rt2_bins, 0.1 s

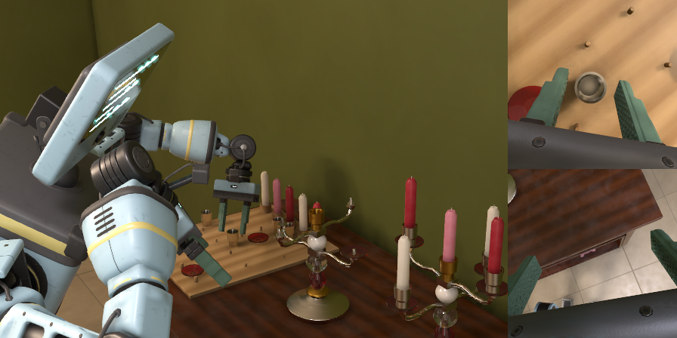R 401 -179 354, 54 20 -82, 34 -94 0, 110. L 401 543 59, -16 -41 -90, -94 34 1, 47. Base. Camera 493 -1256 928, -2 93 -37, 100 0 -4

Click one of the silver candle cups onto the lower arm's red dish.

0 128 128 128 128 128 128 0 128 128 124 128 128 128 145 128 128 128
